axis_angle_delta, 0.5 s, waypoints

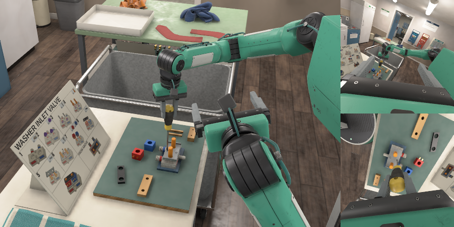R 514 -370 233, 0 0 -100, 100 9 0, 31. L 518 124 595, -14 -99 -7, -97 12 21, 110. Base. Camera 786 742 1028, -20 -80 -57, -98 22 4

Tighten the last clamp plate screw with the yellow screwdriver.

right position: 0.0 0.0 0.5; rotation: 0.02 0.01 1.00 24.6; gripper: 2.2
left position: 0.0 0.0 0.0; rotation: -0.52 -0.85 0.03 0.1
base: 0.0 0.0 0.0
